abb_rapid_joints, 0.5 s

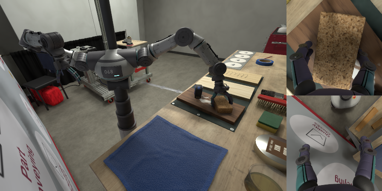R joints 155 50 56 123 -48 -88 -31, 235 -175 210, 0 0 -100, 0 100 0, 83, tips 0 -50 96, 8 49 97, -8 49 97. L joints 152 52 -47 81 28 -28 -1, 258 551 36, 43 12 -90, -1 -99 -14, 74, tips 0 43 96, 8 -42 97, -8 -43 97. Torso joints 345. Camera 796 189 456, -84 -4 -54, 0 100 -8
T_ROB_R: MoveAbsJ [154.9,50.5,55.5,123.0,-48.3,-88.1,-30.7], vmax, fine, tool0;
T_ROB_R: g_MoveTo 83.2;
T_ROB_R: Set_thumb [0.0,-49.9,96.1];
T_ROB_R: Set_index [7.6,49.0,96.9];
T_ROB_R: Set_middle [-7.6,49.0,96.9];
T_ROB_L: MoveAbsJ [152.0,51.9,-47.4,80.7,27.7,-28.1,-1.3], vmax, fine, tool0;
T_ROB_L: g_MoveTo 73.9;
T_ROB_L: Set_thumb [0.0,42.8,96.2];
T_ROB_L: Set_index [7.6,-42.1,97.0];
T_ROB_L: Set_middle [-7.6,-42.7,97.0];
Set_torso [345.4];

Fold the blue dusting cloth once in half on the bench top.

T_ROB_R: MoveAbsJ [154.8,50.4,55.5,122.9,-48.3,-88.0,-30.7], vmax, fine, tool0;
T_ROB_L: MoveAbsJ [158.7,41.1,-55.0,90.8,31.3,-29.7,-0.7], vmax, fine, tool0;
T_ROB_L: g_MoveTo 60.9;
T_ROB_L: Set_thumb [0.0,34.7,96.1];
T_ROB_L: Set_index [7.6,-34.0,97.0];
T_ROB_L: Set_middle [-7.6,-34.6,97.0];
